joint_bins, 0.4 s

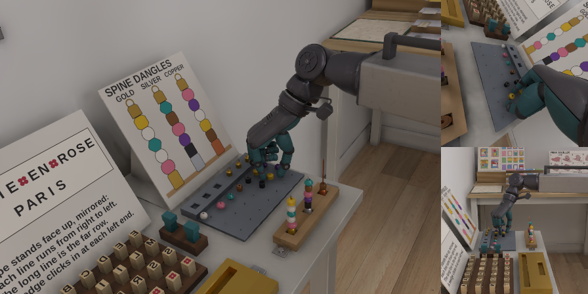R joints -11 90 204 29 -71 -55, 744 239 821, -7 -2 -100, 47 88 -5, 6, tips 15 30 122, 15 65 123, 6 37 87, -8 31 79, -18 32 70. Torso joints 528. Base. Camera 186 635 1300, 76 -39 -51, -51 -85 -11

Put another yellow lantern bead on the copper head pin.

128 128 128 128 128 128 1 128 132 128 128 126 128 128 128 128 128 128 128 128 128 128 128 128 128 128
